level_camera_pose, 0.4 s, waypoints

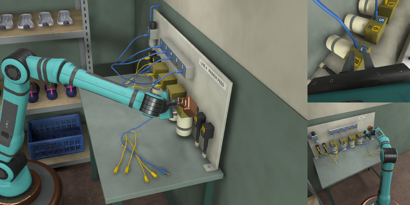R 107 808 1249, 44 51 74, -18 -76 63, 22. Camera 983, 1 53 85, 100 -2 0
R527702562544551574482424563022

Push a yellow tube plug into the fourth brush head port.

R520696534560566545512437577022
